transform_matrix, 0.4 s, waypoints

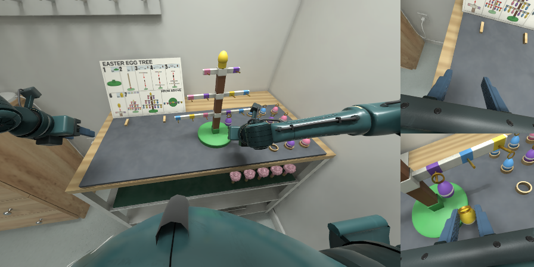R 486 -223 955, 74 -12 -66, -17 -99 0, 29. L 479 339 1027, 57 0 -82, -1 -100 0, 56. Base. Camera 110 -12 1340, 71 -10 -70, -14 -99 0
right matrix: 0.654 -0.167 0.737 0.486 -0.113 -0.986 -0.123 -0.223 0.748 -0.003 -0.664 0.955; gripper: 0.029
left matrix: 0.824 -0.007 0.566 0.479 -0.007 -1.000 -0.002 0.339 0.566 -0.002 -0.824 1.027; gripper: 0.056
base: 0.000 0.000 0.000

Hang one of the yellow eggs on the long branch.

right matrix: 0.658 -0.141 0.740 0.497 -0.094 -0.990 -0.105 -0.063 0.747 0.000 -0.664 0.984; gripper: 0.000
left matrix: 0.824 -0.007 0.566 0.479 -0.007 -1.000 -0.003 0.339 0.566 -0.001 -0.824 1.026
